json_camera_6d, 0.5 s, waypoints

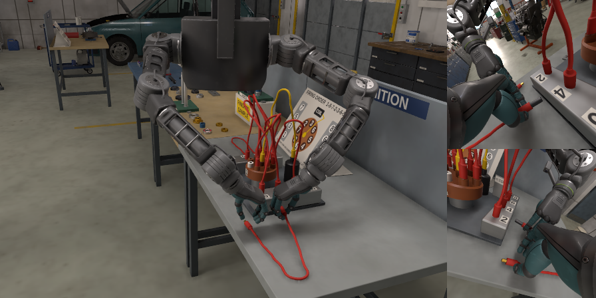R 79 206 1178, -4 86 51, 99 -4 16, 25, tips 15 27 124, 21 67 125, 4 67 125, -12 67 121. L 189 196 1203, -3 86 52, 99 -4 14, 9, tips 16 -34 123, 22 -58 125, 5 -58 125, -13 -56 122. Base. Camera 1500, 2 -92 -39
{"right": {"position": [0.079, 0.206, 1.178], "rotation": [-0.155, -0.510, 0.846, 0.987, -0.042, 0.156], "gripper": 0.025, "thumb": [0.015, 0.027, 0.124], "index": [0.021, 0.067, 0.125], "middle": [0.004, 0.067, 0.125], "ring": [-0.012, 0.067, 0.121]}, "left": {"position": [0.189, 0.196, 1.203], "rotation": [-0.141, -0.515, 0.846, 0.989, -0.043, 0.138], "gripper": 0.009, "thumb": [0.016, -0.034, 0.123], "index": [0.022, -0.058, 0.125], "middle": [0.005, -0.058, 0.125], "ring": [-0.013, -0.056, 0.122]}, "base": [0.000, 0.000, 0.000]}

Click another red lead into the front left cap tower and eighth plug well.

{"right": {"position": [0.028, 0.207, 1.174], "rotation": [-0.061, -0.512, 0.857, 0.998, -0.004, 0.069], "gripper": 0.024, "thumb": [0.015, 0.027, 0.124], "index": [0.022, 0.067, 0.125], "middle": [0.004, 0.067, 0.125], "ring": [-0.012, 0.068, 0.121]}, "left": {"position": [0.141, 0.201, 1.188], "rotation": [-0.048, -0.517, 0.855, 0.999, -0.008, 0.051], "gripper": 0.000, "thumb": [0.017, -0.052, 0.116], "index": [0.021, -0.048, 0.120], "middle": [0.005, -0.054, 0.123], "ring": [-0.013, -0.055, 0.122]}, "base": [0.000, 0.000, 0.085]}
